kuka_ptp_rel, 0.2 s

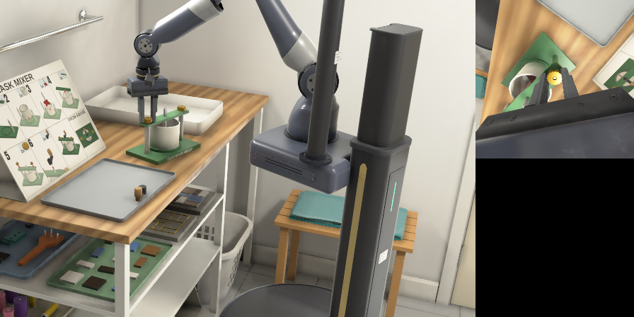R joints -37 44 81 0 55 59, 451 294 132, -1 0 -100, 37 93 -1, 25. Torso joints 538. Base. Camera -926 1540 769, 59 -72 -38, -76 -65 7

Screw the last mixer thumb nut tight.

PTP_REL {A1 -0.01, A2 0.03, A3 -0.06, A4 -0.03, A5 0.09, A6 9.30}
GRIP(11.3)
